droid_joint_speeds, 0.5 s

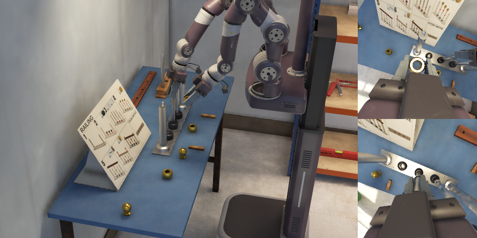R joints -32 35 26 85 1 18 0, 474 71 188, 23 15 -96, 53 -85 0, 19. L joints 10 -5 37 142 0 -34 0, 365 243 270, 64 11 -76, 17 -99 0, 43. Torso joints 789. Base. Camera -27 2129 1415, 19 -82 -54, -97 -23 1

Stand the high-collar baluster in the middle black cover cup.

[0.00, 0.02, 0.00, -0.02, 0.00, -0.01, 0.00, 1.00, 0.00, 0.00, 0.00, 0.00, 0.00, 0.00, 0.00, 0.65, 0.000, 0.000, 0.000, 0.000]
